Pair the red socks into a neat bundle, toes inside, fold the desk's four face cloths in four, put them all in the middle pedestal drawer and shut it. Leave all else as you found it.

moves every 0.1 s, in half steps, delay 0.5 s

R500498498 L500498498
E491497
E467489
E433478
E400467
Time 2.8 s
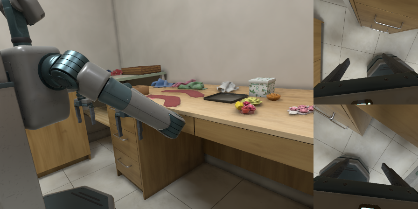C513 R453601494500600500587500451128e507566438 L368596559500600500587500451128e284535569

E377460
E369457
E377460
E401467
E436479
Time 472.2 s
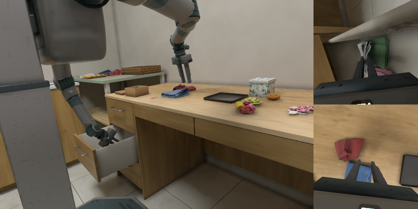C513 R544539552519597515563500422040e532454459 L428644552553573543443569454011e358517530

L491512492496500507500
hold
hold
L499498499499500501500
hold
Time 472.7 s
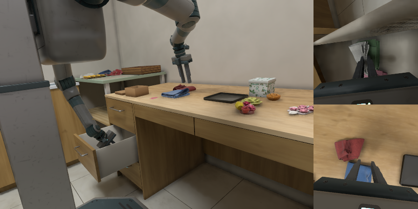C513 R544539553519597515563500422040e532454459 L424650548547580538438560450011e359518531

hold
hold
hold
hold
hold
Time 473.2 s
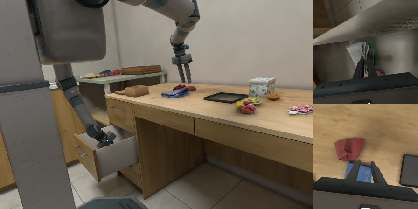C513 R544539553519597515563500422040e532454459 L423651548545582536437558449011e360518531

hold
L499498499499500501507
L499500499499500501525
L499500499497500503500
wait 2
L499498499499500501500
L494498495496500504500
L490496491495500509500
L482496484490500515500
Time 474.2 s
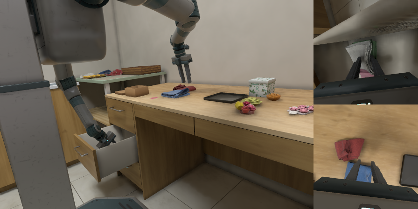C513 R544539552519597515563500422040e532454459 L422651548544582535436557448036e360518531

L478496480486500519500e524472537
L473496479483500519500e525470538
L473492476485500516500e523472534
L473480476488500513500e510468531
L475464477492500512500
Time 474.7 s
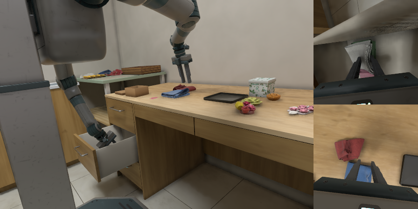C513 R544539553519597515563500422040e532454459 L421651547541585533434553447036e361516534

L478444483
L482432484496500504503
L485426487500500500500
L491426489501500496506
L494426489507500493500
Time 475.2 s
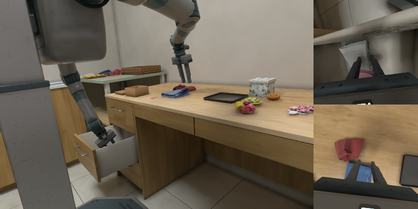C513 R544539553519597515563500422040e532454459 L416650542531592525429539442036e364509541

L498426490511500488503
L499426489512500487500
L501428490512500484503e459468498
L502430491512500484500
L504434490512502484503
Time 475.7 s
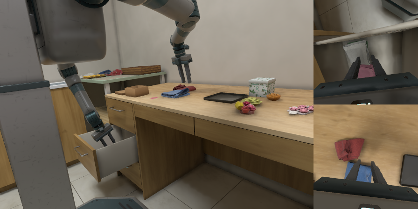C513 R544539553519597515563500422040e532454459 L413636540529593524428538442042e356498545

L503436487513500485500
L505438483512500487504
L507438483512500487500
L509444484510500485500
L505460488
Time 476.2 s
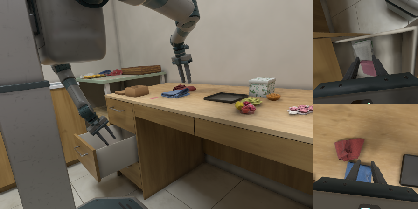C513 R544539552519597515563500422040e532454459 L412621538538587531432549445051e347491545

hold
L501492496503500497500
L501496499
hold
hold
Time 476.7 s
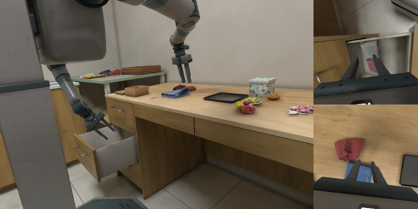C513 R544539552519597515563500422040e532454459 L414608535547580538438560450055e342488544

R497504503500500500494 L504492493501500499500
R496512507 L506488487503500497500
R494520510500500500494 L509482484504500496500
R494524510 L510480482505500494500
R493526507503500500494 L512478481505500494500
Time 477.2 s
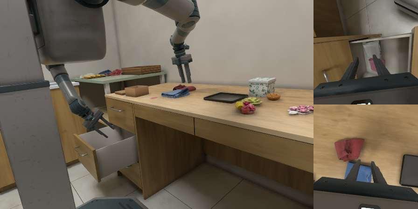C513 R544539553519597515563500422040e532454459 L414607534548579539439562451055e341488543

R495528506 L513476479505500494500
R497532503500500500494 L513476479507500493500
R497538500500500500500 L514476478507500493500e506510500
R494542500500500500494 L514476475507500493500
R496544499 L517474475507500493500
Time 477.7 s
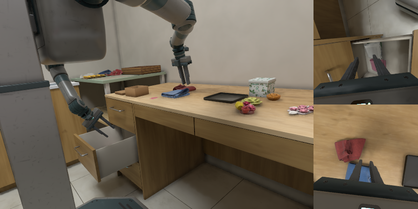C513 R543543555519597515563500422022e527458461 L415604532550577540440564452055e341489542

R496538499501500499497 L515472474507500493500
R493528496 L518472473508500491500
R488516489500500500497 L520472472508500491500
R482506484e510496495 L524470470509500490500
R473500476499500501500e525486490 L524468470509500490500
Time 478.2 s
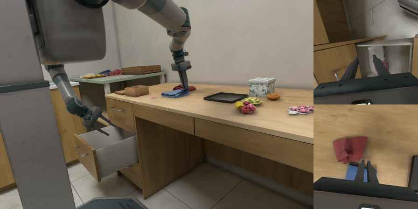C513 R542551556518597515563500422010e522465463 L418600528554572544444569455055e341491542

R466498472497500503517 L522468469511500488503
R463498470 L522470469511500488500
R461498471496500504524 L524472470511500488504
R462496474498500506500 L522472472509500490500
R460496476498500506517 L522474472509502490503
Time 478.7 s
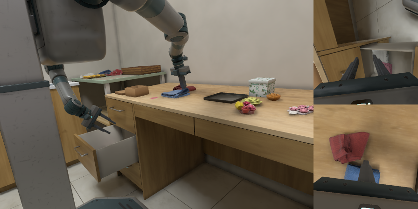C513 R540556555519597515563500422000e523466463 L422594522558566547449575459055e342495539

R460498473496500504500 L521474473509500490500
R459498471495500506500 L521474470508500488500
R458498469495500506500 L522472472508500488500
R458498466495500506500e511494494 L522472472511500488500
R455500460493500507500e512492492 L522472472511500488500
